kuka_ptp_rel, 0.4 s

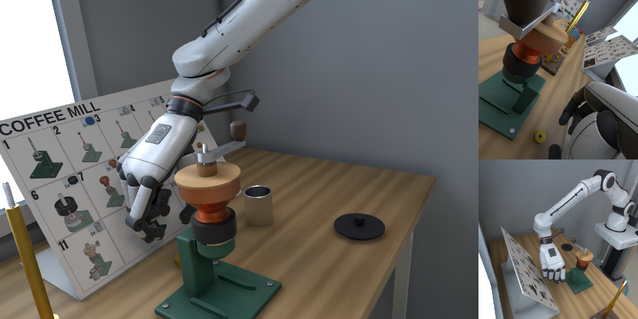R joints -8 52 71 -116 -72 92, 700 227 836, 1 1 -100, -4 100 1, 23, tips 24 36 154, 24 98 156, 9 62 105, -14 57 94, -31 55 85. Torso joints 507. Base. Camera 230 577 1168, 62 -70 -35, -77 -64 -8

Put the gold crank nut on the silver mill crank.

PTP_REL {A1 -0.71, A2 2.17, A3 -2.08, A4 -1.02, A5 -1.34, A6 -0.15}
GRIP(22.9)
